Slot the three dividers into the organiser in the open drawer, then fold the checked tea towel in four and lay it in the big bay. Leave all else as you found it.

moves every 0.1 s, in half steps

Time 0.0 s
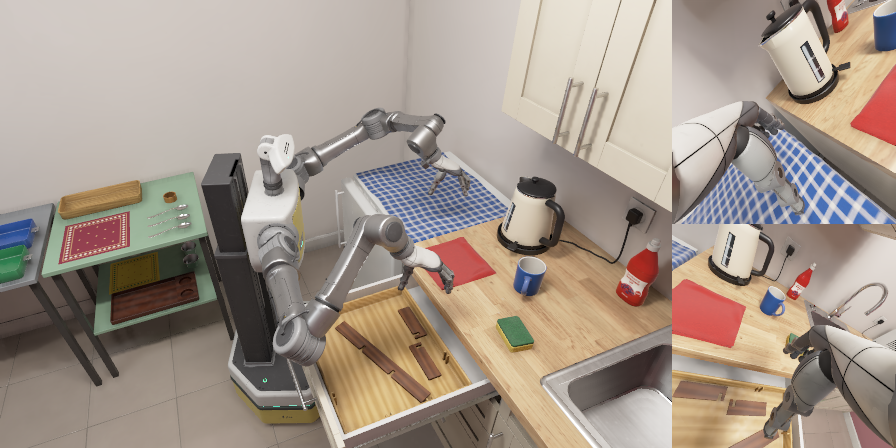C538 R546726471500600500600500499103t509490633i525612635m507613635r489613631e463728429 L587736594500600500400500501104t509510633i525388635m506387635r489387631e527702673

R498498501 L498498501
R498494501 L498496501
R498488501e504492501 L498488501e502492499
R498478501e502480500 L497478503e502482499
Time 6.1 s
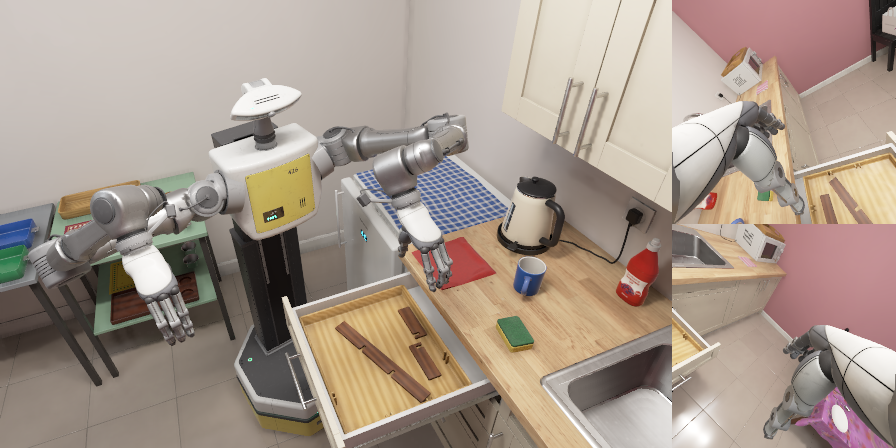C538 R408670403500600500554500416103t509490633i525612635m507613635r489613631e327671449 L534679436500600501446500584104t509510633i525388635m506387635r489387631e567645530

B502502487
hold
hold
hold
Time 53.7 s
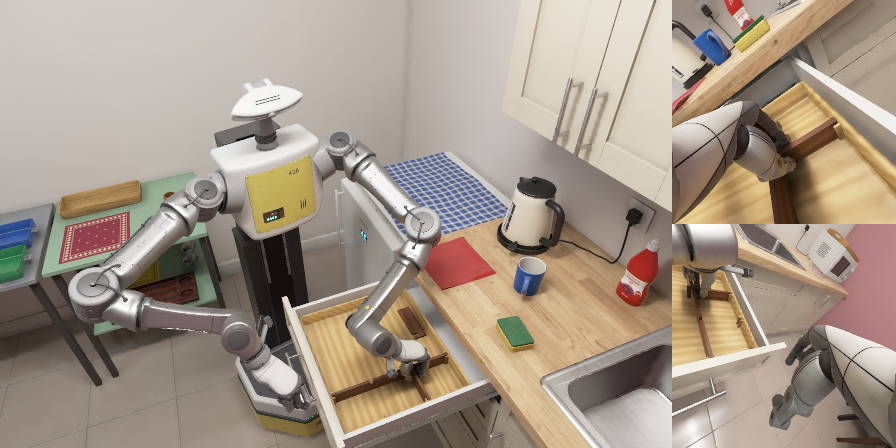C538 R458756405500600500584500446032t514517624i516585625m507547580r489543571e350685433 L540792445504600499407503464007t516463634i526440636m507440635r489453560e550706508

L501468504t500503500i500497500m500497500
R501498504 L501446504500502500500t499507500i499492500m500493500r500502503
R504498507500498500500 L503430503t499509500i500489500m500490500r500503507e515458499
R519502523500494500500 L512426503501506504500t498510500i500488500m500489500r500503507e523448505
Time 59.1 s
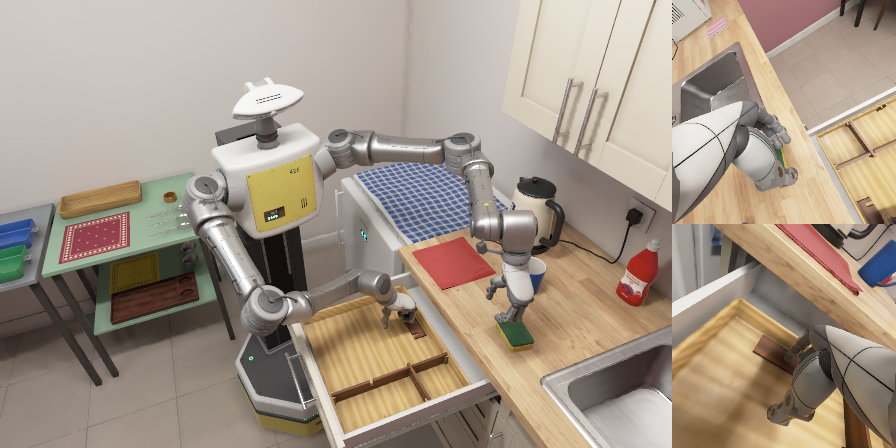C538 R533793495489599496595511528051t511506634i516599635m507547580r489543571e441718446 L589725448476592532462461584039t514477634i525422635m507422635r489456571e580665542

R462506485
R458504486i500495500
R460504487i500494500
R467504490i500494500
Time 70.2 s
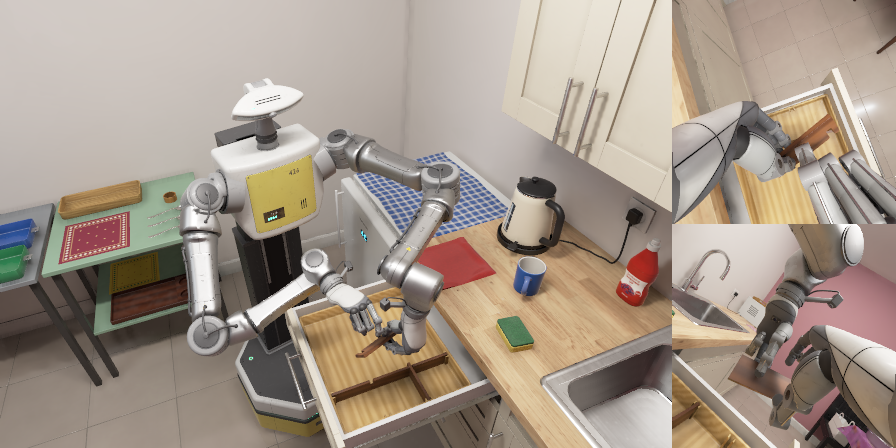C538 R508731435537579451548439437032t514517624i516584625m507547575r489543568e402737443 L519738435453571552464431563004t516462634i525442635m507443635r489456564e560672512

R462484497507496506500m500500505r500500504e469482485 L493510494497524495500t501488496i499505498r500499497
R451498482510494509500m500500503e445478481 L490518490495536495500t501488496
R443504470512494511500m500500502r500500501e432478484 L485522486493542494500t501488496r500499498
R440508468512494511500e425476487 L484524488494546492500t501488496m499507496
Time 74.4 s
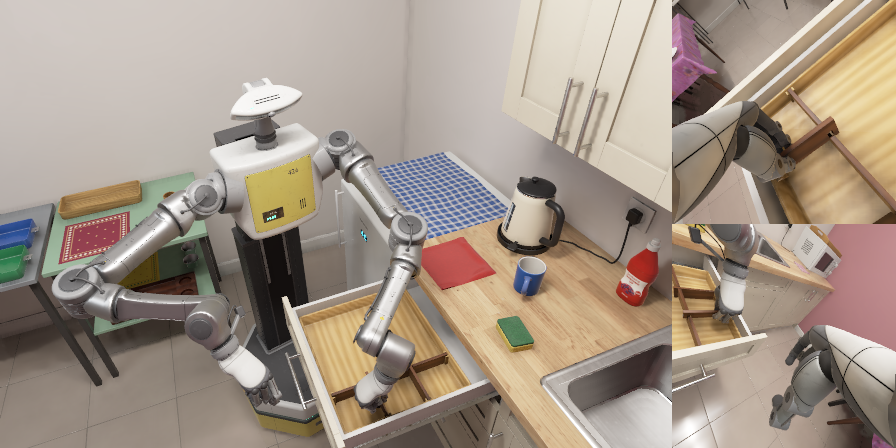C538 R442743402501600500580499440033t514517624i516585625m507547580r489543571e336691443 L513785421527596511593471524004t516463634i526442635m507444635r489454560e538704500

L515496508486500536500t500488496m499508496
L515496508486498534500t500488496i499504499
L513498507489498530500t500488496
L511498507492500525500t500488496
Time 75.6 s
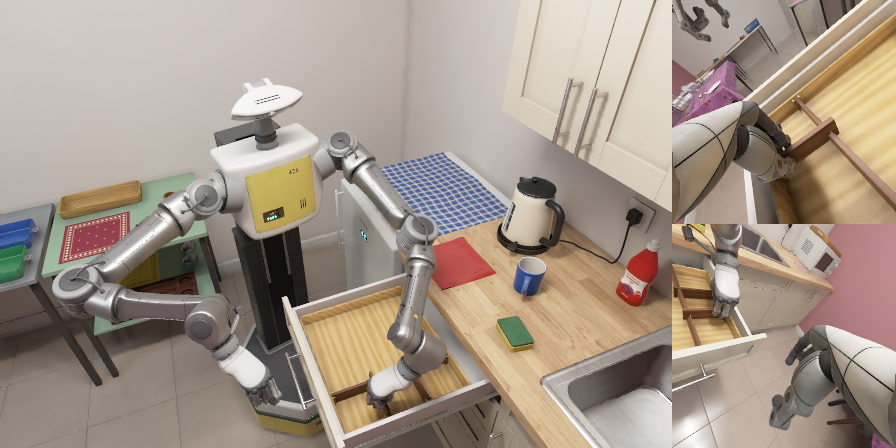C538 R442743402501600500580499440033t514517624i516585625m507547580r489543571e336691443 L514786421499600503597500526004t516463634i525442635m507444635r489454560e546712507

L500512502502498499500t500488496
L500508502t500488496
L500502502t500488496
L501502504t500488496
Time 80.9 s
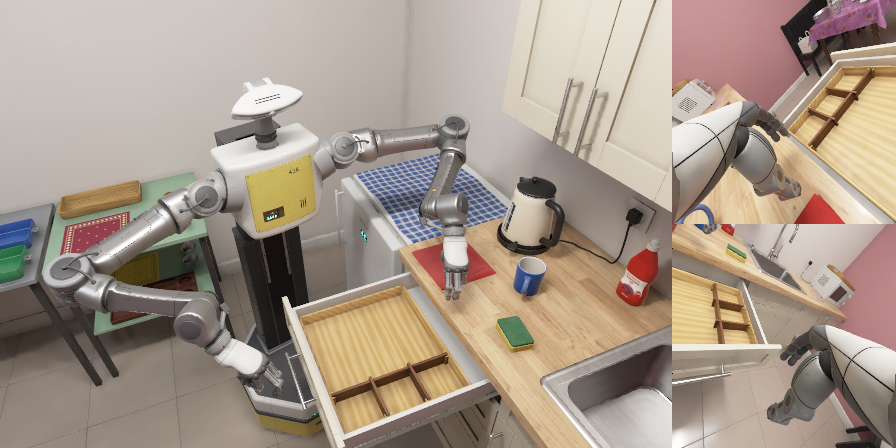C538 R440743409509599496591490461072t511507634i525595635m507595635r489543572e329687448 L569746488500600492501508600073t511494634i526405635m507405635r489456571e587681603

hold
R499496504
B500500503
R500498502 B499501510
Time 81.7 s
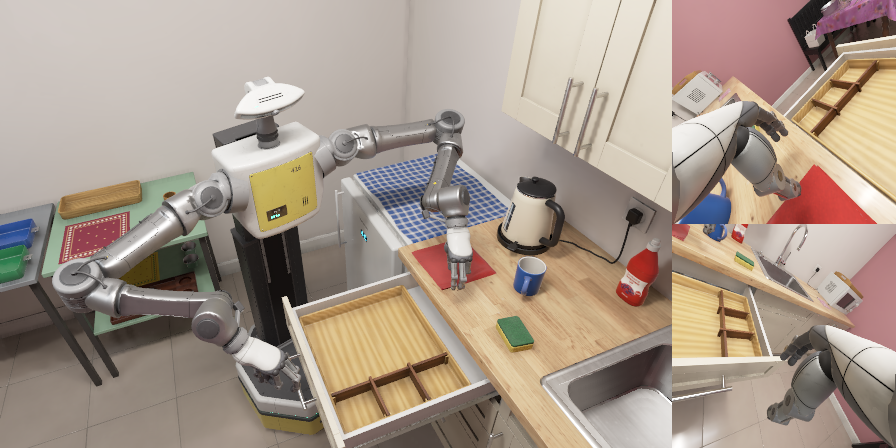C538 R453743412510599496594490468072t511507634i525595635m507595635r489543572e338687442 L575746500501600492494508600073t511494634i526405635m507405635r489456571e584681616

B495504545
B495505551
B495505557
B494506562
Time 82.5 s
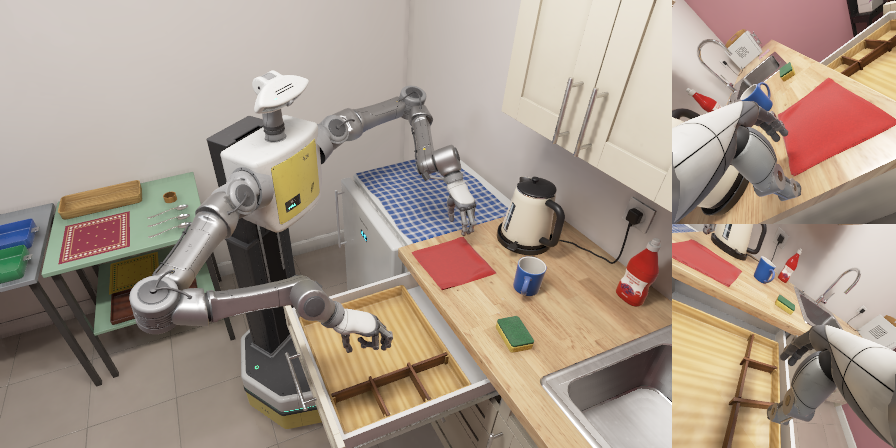C538 R509743438510599500599490504072t511507634i525595635m507595635r489543572e392687425 L591746565503600493458508590073t511494634i526405635m507405635r489456571e557681676

B492508579
B491508582
B491508583
B491507582
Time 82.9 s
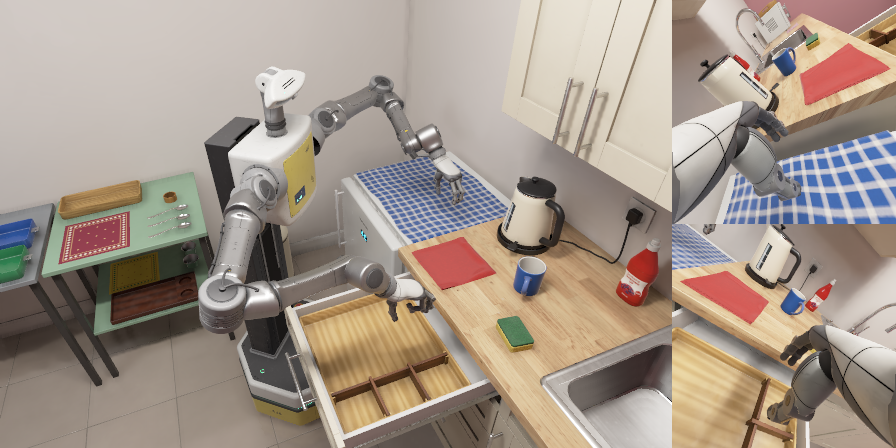C538 R540743467510599503595490529072t511507634i525595635m507595635r489543572e429687424 L588746609505600494437508577073t511494634i526405635m507405635r489456571e528681709

B491507581
B492508580
B492508579
B492507577
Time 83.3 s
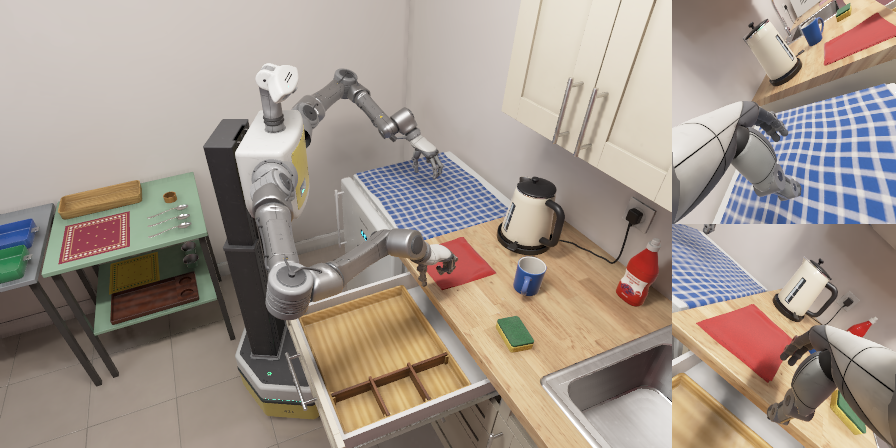C538 R563743502509599505585490551072t511507634i525595635m507595635r489543572e466687433 L574746651506600495420508559073t511494634i526405635m507405635r489456571e491681733

B492507573
B493507569
B493506565
B494505560
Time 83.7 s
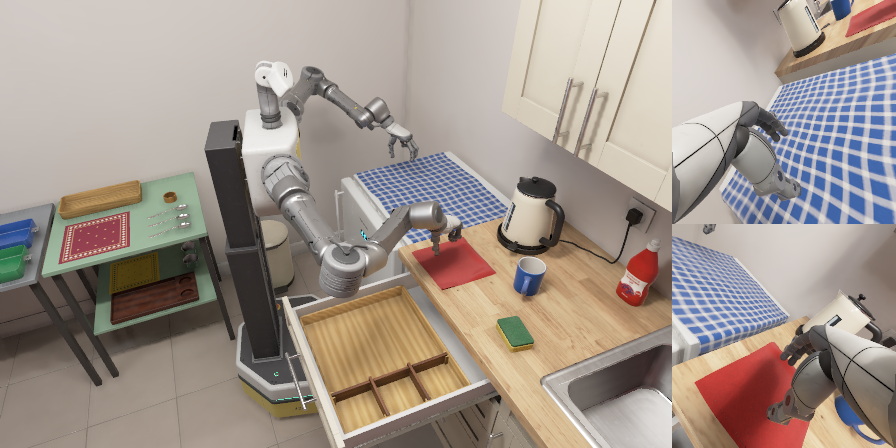C538 R575743536508599506572490568072t511507634i525595635m507595635r489543572e495687448 L553746685507600497409508541073t511494634i526405635m507405635r489456571e455681747

B494505555
B495505548
B496504542
B497504536
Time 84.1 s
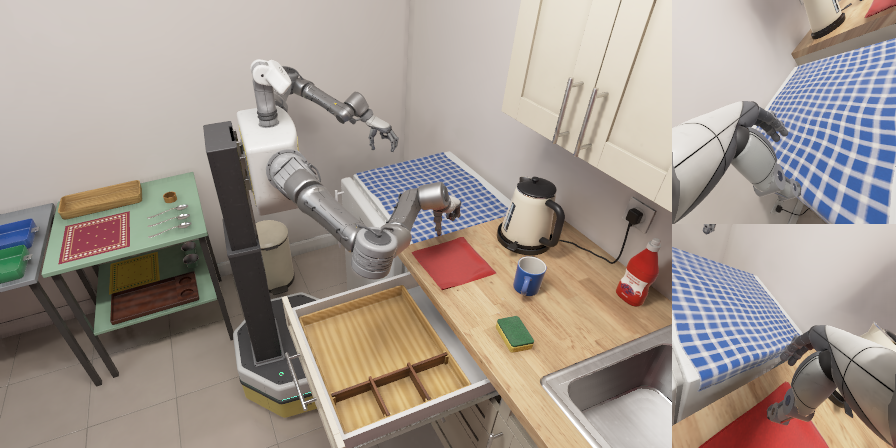C538 R579743561507599508561490579072t511507634i525595635m507595635r489543572e513687462 L535746705508600498404508526073t511494634i526405635m507405635r489456571e429681751

B497503529
B498502521
B498501514
B499501507
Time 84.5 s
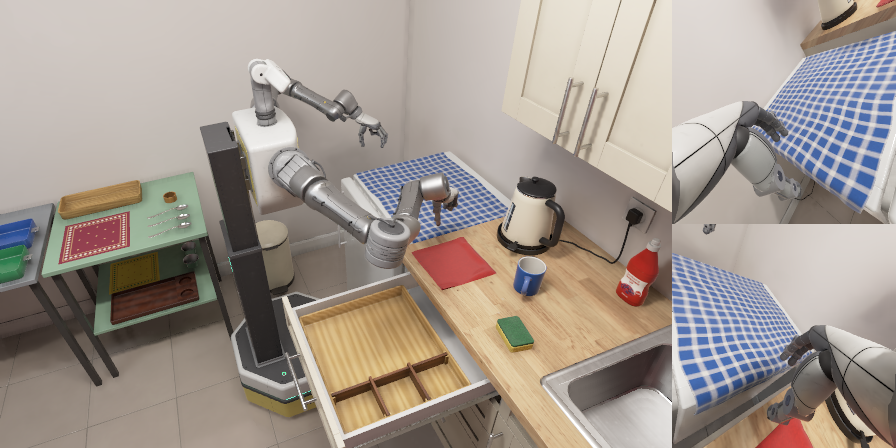C538 R579743573506599508555490583072t511507634i525595635m507595635r489543572e521687470 L526746713508600498402508519073t511494634i526405635m507405635r489456571e416681752

hold
hold
R512506511500506500500 L514506501500494500500
R525516524498516501500 L532514503500486502500
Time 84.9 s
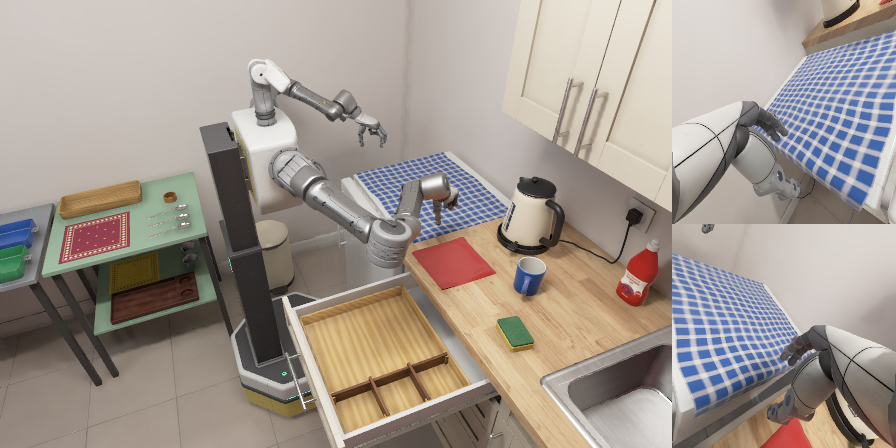C538 R580744574506599508557490582072t511507634i525595635m507595635r489543572e522689471 L526746714508600499402508517073t511494634i526405635m507405635r489456571e417682752

R543530543497526503500 L556526507499478504500
R559538555497532505500 L576532509501470504500
R564542562497536505500 L584536509501466504500
R564542562495538503500 L584538509501466504500
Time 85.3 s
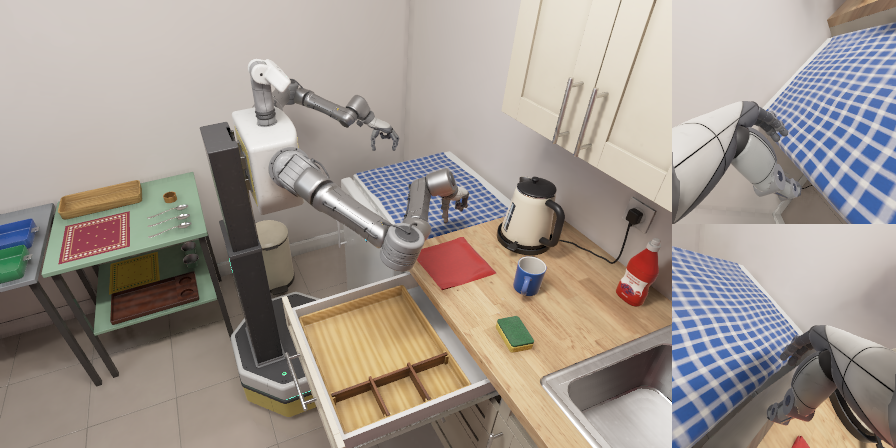C538 R592752585503600504574495567072t511507634i525595635m507595635r489543572e533705486 L542753716504600499400504496073t511494634i526405635m507405635r489456571e432695750

R562542561495538503500 L580536508501468504500
R560538559495536503500 L576534507501468504500
R547530546496528501500 L560526506501474502500e573532470
R530520530498520500500 L540518505502482500500
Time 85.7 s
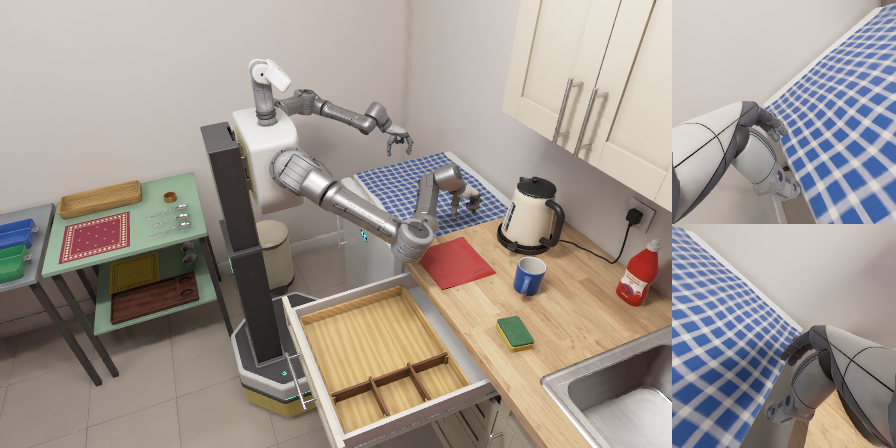C538 R605761597500600500589500546072t511507634i525595635m507595635r489543572e542716505 L558761718500600499403499474073t511494634i526405635m507405635r489456571e450705744

R513510513 L518506502
hold
hold
hold
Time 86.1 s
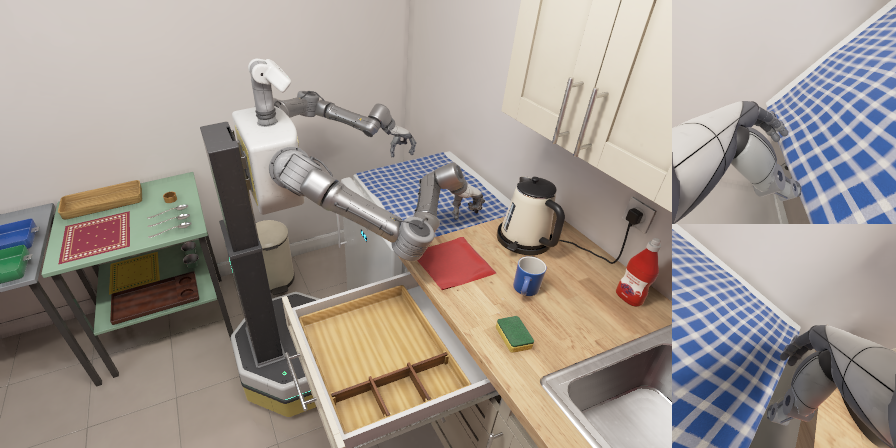C538 R607762599500600500591500542072t511507634i525595635m507595635r489543572e542717509 L561762718500600500404500471073t511494634i526405635m507405635r489456571e452706742

hold
hold
L500498498
L500498498
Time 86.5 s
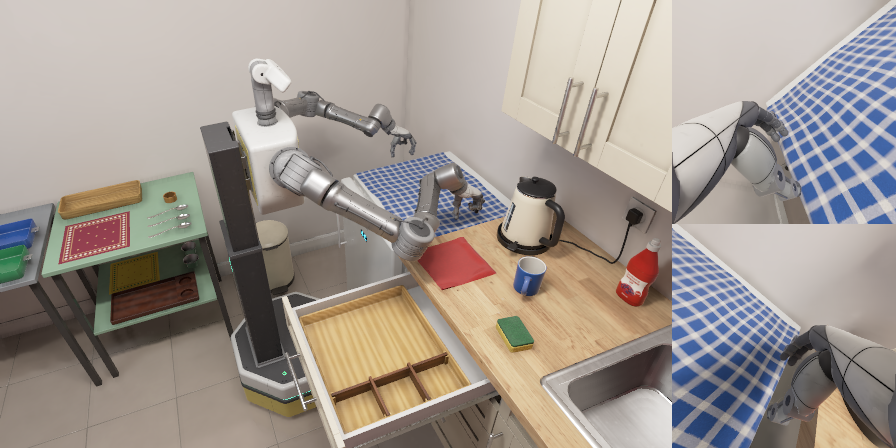C538 R607762599500600500591500542072t511507634i525595635m507595635r489543572e542717509 L561762718500600500404500471073t511494634i526405635m507405635r489456571e453706742

hold
R498498500 L498498500
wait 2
R498512501t501503500i500496500m500497500 L499512498t500499500i500504500m500503500
R498526501500502500500t501505500i500495500m500495500 L497528495500498500500t500497500i500505500m500505500
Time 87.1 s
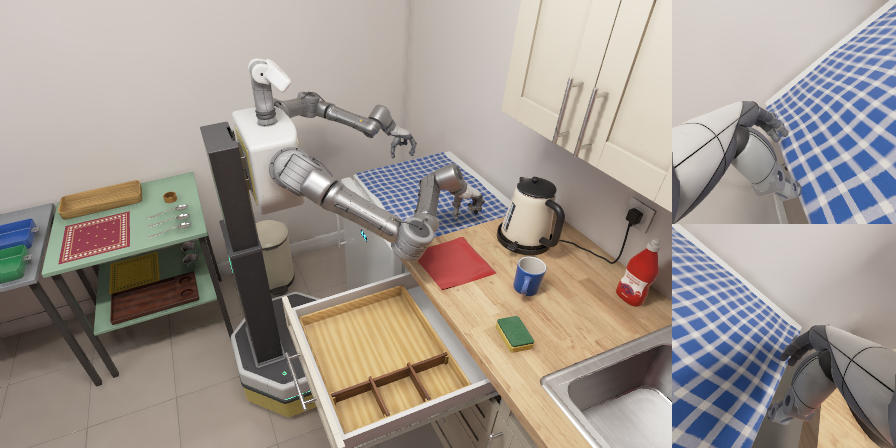C538 R607763599500600500591500542071t511507634i525594635m507594635r489543572e542718509 L561763718500600500404500471072t511494634i526406635m507405635r489456571e453707742

R497540503i500495500m500495500 L498540491i500505500m500505500
R495546503t501504500i500495500m500495500 L500546492i500505500m500505500
R496540501500500500500t501504500i500495500m500495500e498516510 L499540496t500497500i500505500m500505500
R498526500t501504500i500495500m500495500 L497528497i500505500m500505500
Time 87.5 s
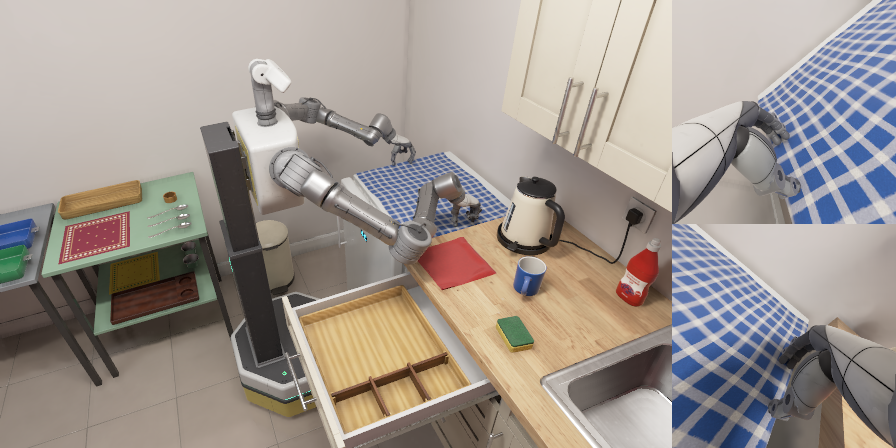C538 R607773600500600500591500541057t513514634i525586635m507587635r489543572e541722511 L561774717500600500405500470061t512490634i526414635m507413636r489456571e453713740

R498512500t501504500i500495500m500495500 L497512497t501497500i500505500m500505500
R498504500t501504500i500495500m500495500 L498502500t501497500i500505500m500505500
Rt501504500i500495500m500495500 Lt501496500i500505500m500505500
Rt501504500i500495500m500495500 Lt501496500i500505500m500505500
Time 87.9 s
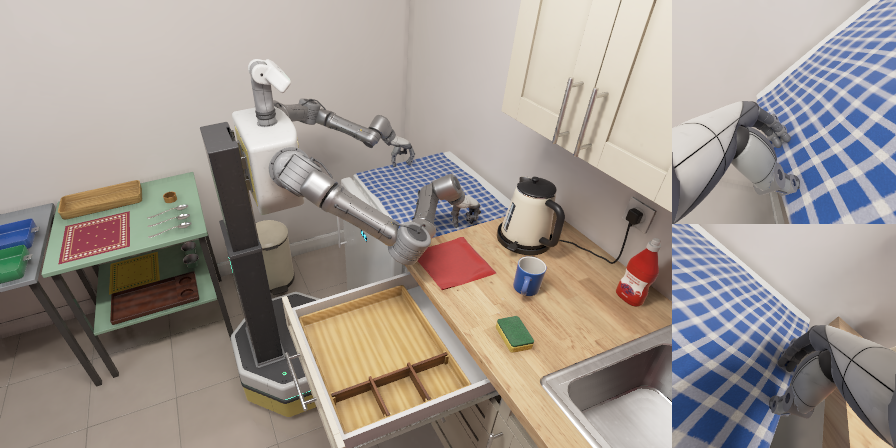C538 R607774600500600500591500542047t513518634i525581635m507582635r489543572e541723511 L561774717500600500405500470052t512487634i526419635m507418635r489456571e453714740

Rt501504500i500495500m500495500 Lt501496500i500505500m500505500
Rt501504500i500495500m500495500 Lt501495500i500505500m500505500
Rt501504500i500495500m500495500 Lt501495500i500505500m500505500
Rt501504500i500495500m500495500 Lt501495500i500505500m500505500
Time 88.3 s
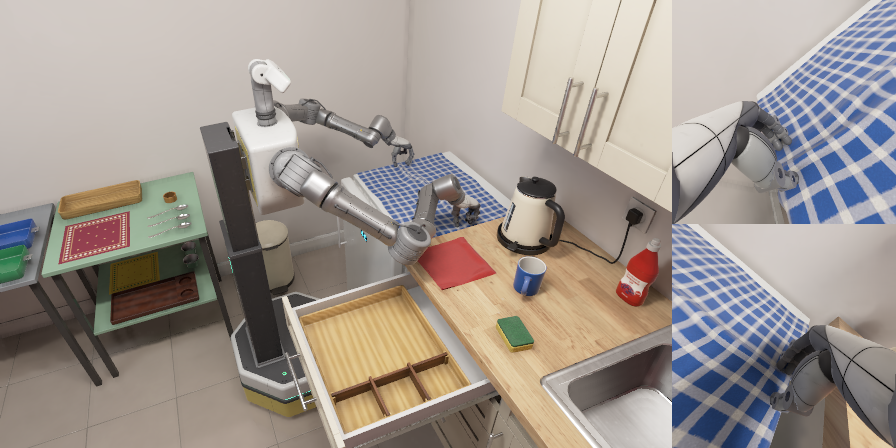C538 R607774600500600500591500542037t514522634i525575635m507576635r489543572e541723511 L561774717500600500405500470041t513482634i526425635m507424635r489456571e453714740

Rt501504500i500495500m500495500 Lt501494500i500505500m500505500
Rt501504500i500495500m500495500 Lt501494500i500505500m500505500
Rt501504500i500495500m500495500 Lt501494500i500505500m500505500
Rt501504500i500495500m500495500 Lt501494500i499505500m500505500
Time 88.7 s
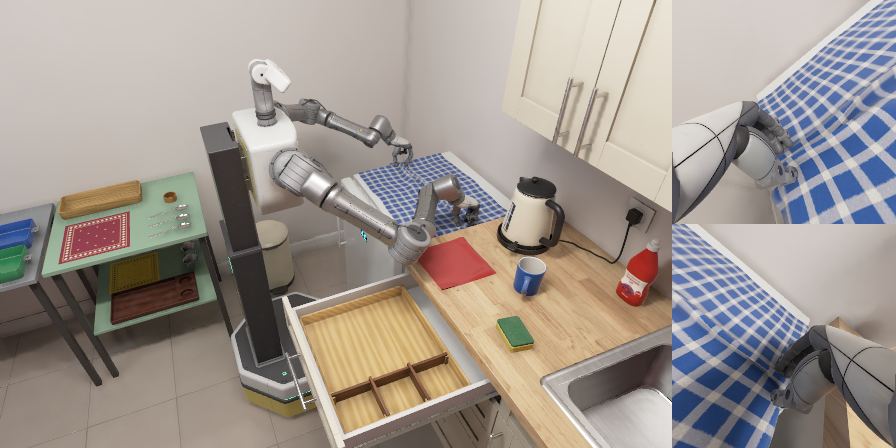C538 R607774600500600500591500542027t515526634i525569635m507570635r489543572e541723511 L561774717500600500405500470028t514475634i526431636m507430635r489456571e453714740

Rt501504500i500495500m500495500 Lt501494500i499506500m500505500
Rt501504500i500495500m500495500 Lt501494500i500506500m500505500
Rt501504500i500495500m500495500 Lt501494500i500506500m500505500
Rt501504500i500495500m500495500 Lt501494500i500506500m500505500
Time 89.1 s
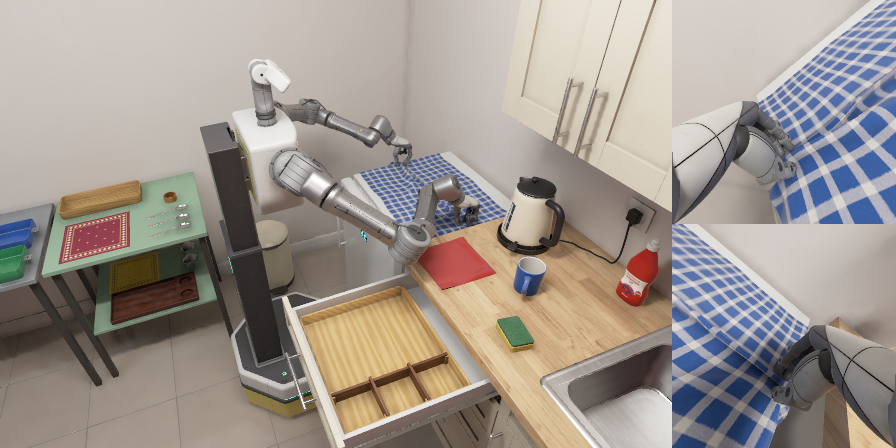C538 R607774600500600500591500542015t515531634i525562635m507563635r489543572e541723511 L561774717500600500405500470013t516467635i526438636m507437636r489456571e453714740

Rt501504500i500495500m500495500 Lt501494500i500506500m500505500
Rt501504500i500495500m500495500 Lt501494500i500506500m500505500
Rt501505500i500495500m500495500 Lt501494500i500507499m500506500
Rt501505500i500495500m500495500 Lt501494500i500506499m500506500
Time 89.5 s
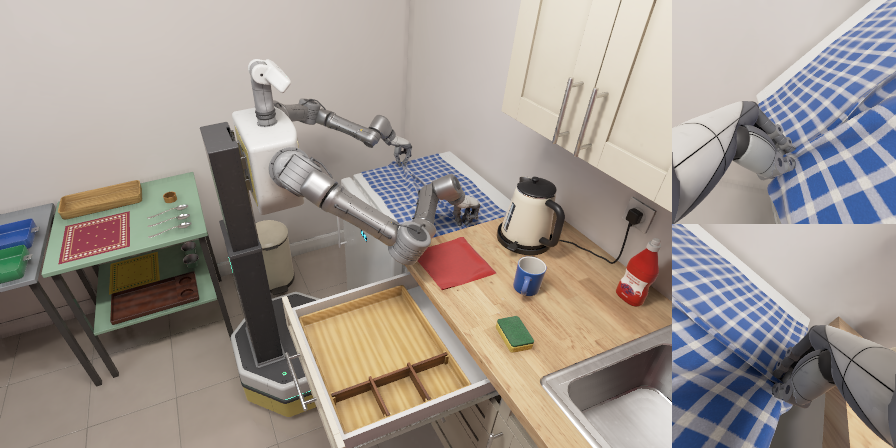C538 R607774600500600500591500542005t516535634i525556636m507557636r489543572e541723511 L561774717500600500405500470000t517461635i526446636m507444636r489456571e453714740

Rt501505500i500495499m500494500 Lt501494500m500506500
Rt501506500m500494500 Lt501493499i499503499
R499500498t501507500i500497499m500498499 L498500500t501492498i498504499m500503498
R497496497t501508498i499497499m499496498r500500499 L498496500t502484495i497507497m499507496r500500498
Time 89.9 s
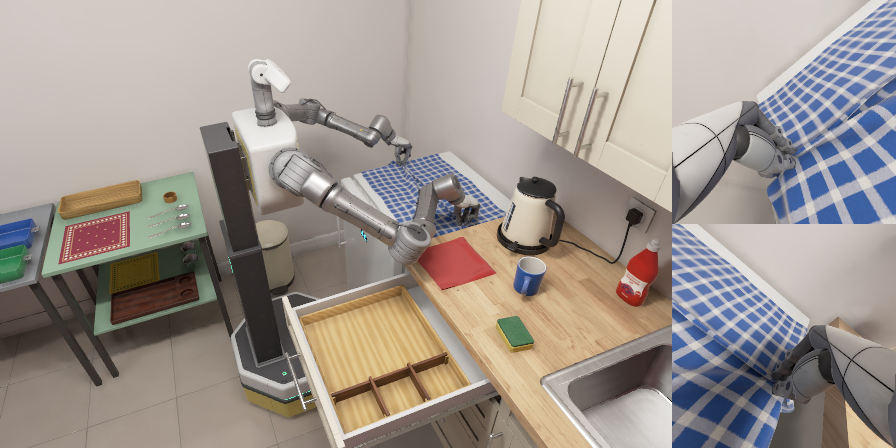C538 R607774600500600500591500542001t516537636i526553635m507555637r489543572e541723511 L561774717500600500405500470000t517460636i526446636m507446636r489456571e453714740

R497482497t502517494i498493497m499491495r500500497 L498480500t503476491i496511495m499511494r500500497
R497462497498500501500t503524491i496489496m498486493 L497460497t503474490i496513495m499512494r500500497
R487440495497500503500t503524491m498486493r500500497 L485440492499500504500t503475490m498511494r500500497e501460513
R474426490496500507500t502523491r500500497 L474426490498500508500t503475490r500500497e505446515
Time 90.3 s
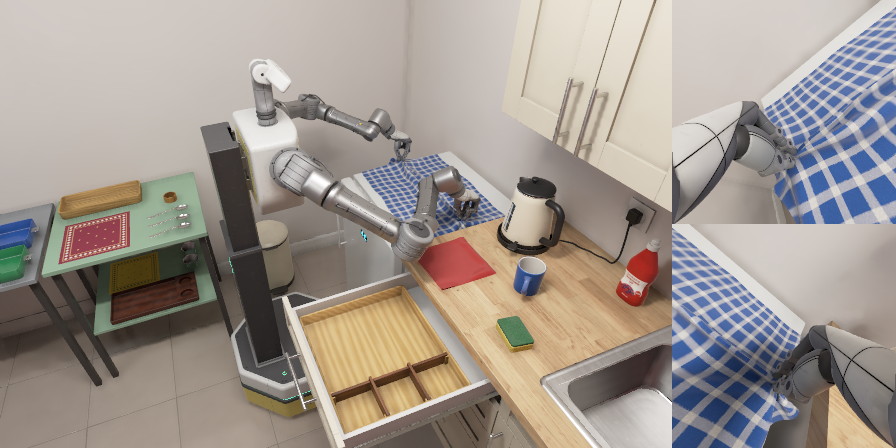C538 R606767600499600499591502541000t517540634i525552635m505550635r489543568e542719510 L560767716499600500405499470000t517460635i527447635m508447636r489456568e453709741

R464414486495500511500t502522491i497489495r500500497 L466414488497500512500t503474490r500500497
R460408485495500513500t502523491r500500497 L460410485495500513500t503475490r500499497
R460406485495500513500t502523491m497491494r500501497 L458406484494500515500t503475490m501510494r500499497
R460406485493500513500t502523491r500501497 L459406482494500515500t503475490r500499497
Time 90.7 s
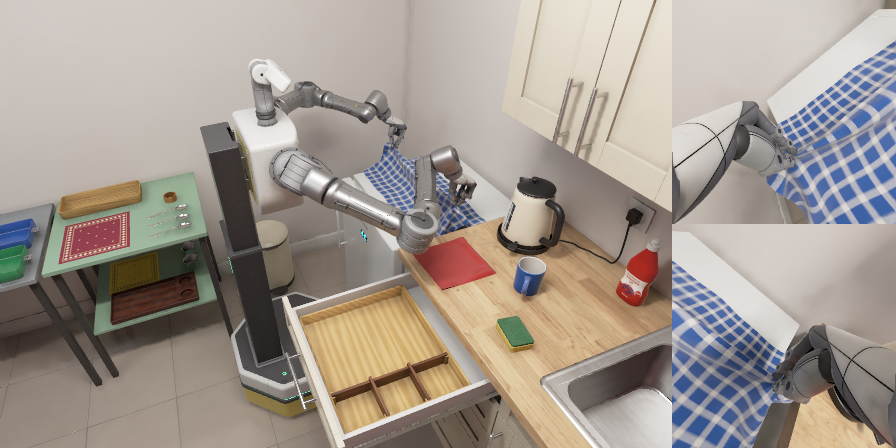C538 R597745596490599495590511541000t517540634i525552635m508551635r489544564e545708506 L551745713489599496405488470000t517459635i527447635m504449635r489455563e451696745

R458406484492500515500t502523491r500501497 L459404482496500516500t503475490r500499497
R457408484495500513500t502522491e515438499 L458408484497500514500t503475490
R453420483495500511500t502522491r500501498 L453420481495502511500t503475490r500499499
R443434479t502522491 L446434477496502507500t503475490
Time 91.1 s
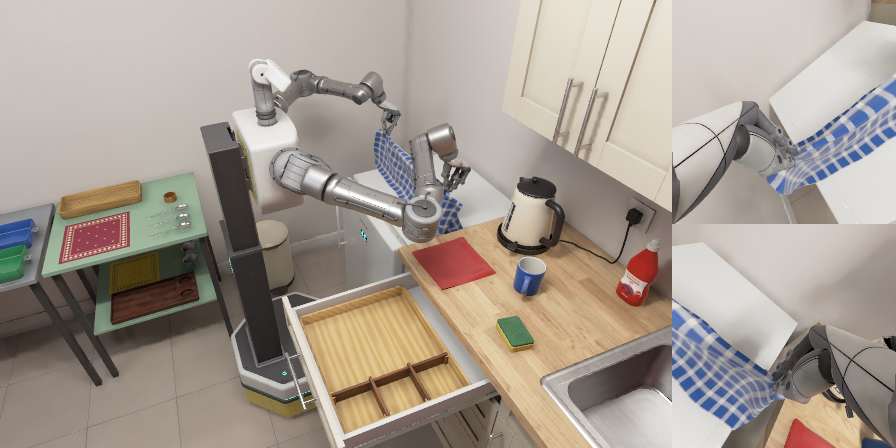C538 R586727592482598491589520540000t517540634i525552635m508551635r489545561e547696503 L541728709481598494407480471000t517459635i527447635m504449635r489454561e449684747

R436448475497500503500t502522492r500502499 L438446477499500506500t503475490e473460510
R434458474t502522492 L436456477t503475490e470462507
R445468479t502522492 L445468479t503475490
R460476485t502522491 L460476485t503475490
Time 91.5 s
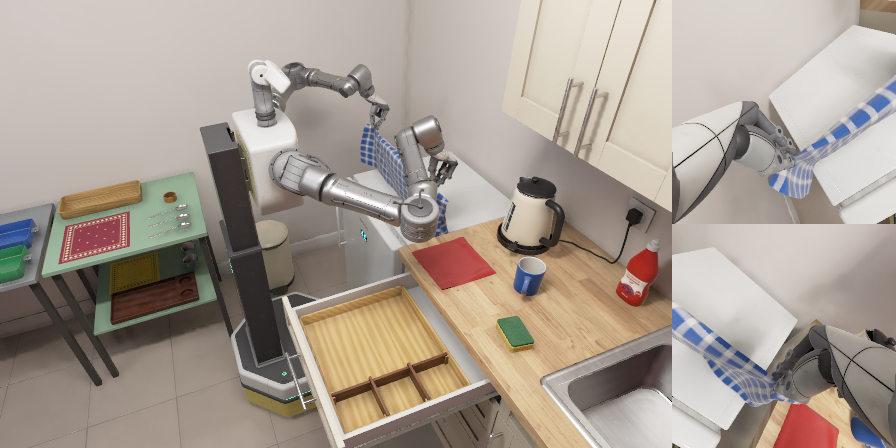C538 R575720588482598491589520540000t517540634i525552635m508551635r489547560e545690497 L529720705480598494407479470000t517459635i527447635m504449635r489454561e441676750

R478486491t502522491 L479488491t503475490
Rt502522491 L495496497t503475490
Rt502522491 Lt503475490
Rt502522492 Lt503475490
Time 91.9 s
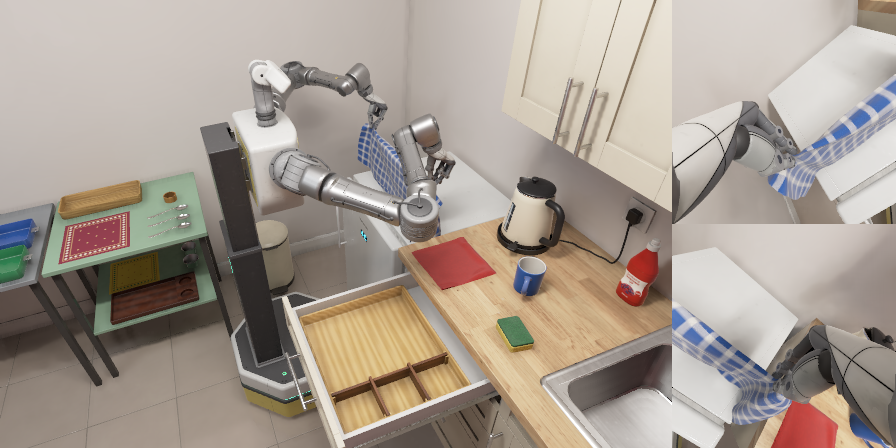C538 R572718587481598490589521540000t517540634i525552635m508551635r489547560e544689496 L527718704479598493407478471000t517459635i527447635m504449635r489454561e440675750

Rt502522492 Lt503475490
Rt502522492 Lt503475490
Rt502522491 L496496499t503475490
Rt502522491 L497496497t503475490
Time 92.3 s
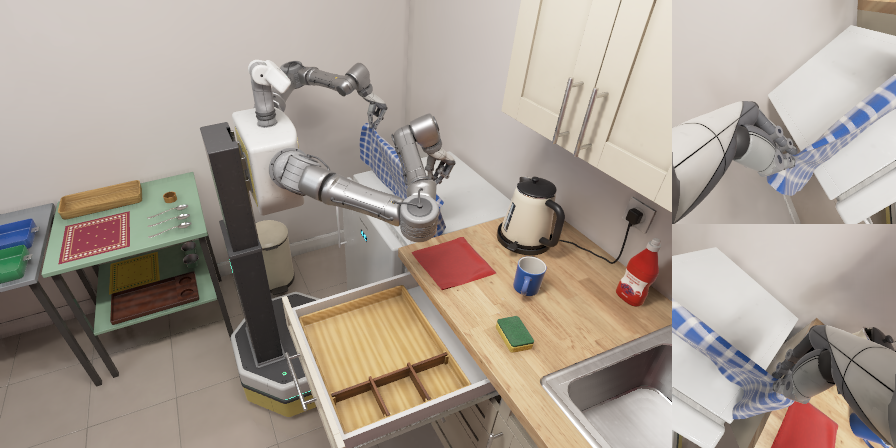C538 R572718587481598490589521540000t517540634i525552635m508551635r489547560e544689496 L527718704479598493407478471000t517459635i527447635m504449635r489454561e440675750

Rt502522491 L497498497t503475490
R496498499t502522491 Lt503475490
Rt502522491 Lt503475490
Rt502522492 Lt503475490
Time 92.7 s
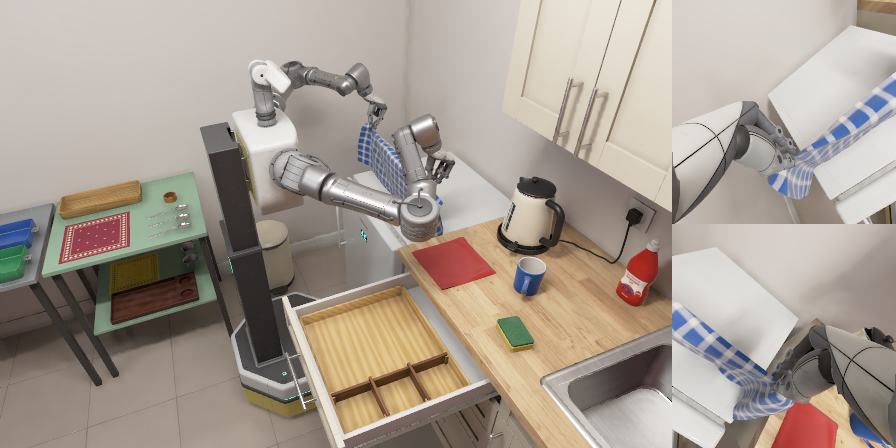C538 R572718587481598490589521540000t517540634i525552635m508551635r489547560e544689496 L527718703479598493407478471000t517459635i527447635m504449635r489454561e440675750

Rt502522492 Lt503475490
Rt502522492 Lt503475490
Rt502522491 Lt503475490
Rt502522491 Lt503475490
